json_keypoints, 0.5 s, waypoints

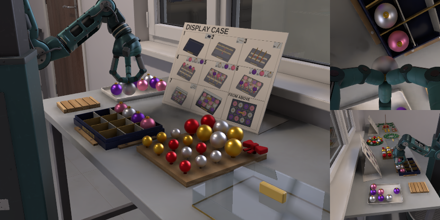R 187 -331 110, 0 0 -100, 47 88 0, 5, tips 0 -11 136, 10 6 136, -9 5 136. Base. Camera -1078 -404 449, 94 -3 -33, -4 -100 -3
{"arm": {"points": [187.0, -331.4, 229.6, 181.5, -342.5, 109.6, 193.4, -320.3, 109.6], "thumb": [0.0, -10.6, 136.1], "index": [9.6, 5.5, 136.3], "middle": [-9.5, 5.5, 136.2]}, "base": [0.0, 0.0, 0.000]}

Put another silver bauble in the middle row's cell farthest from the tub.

{"arm": {"points": [-1.7, -339.6, 226.2, -8.5, -347.2, 106.2, 4.0, -331.5, 106.2], "thumb": [0.0, -6.6, 133.1], "index": [3.6, 2.1, 131.8], "middle": [-3.5, 2.0, 131.7]}}
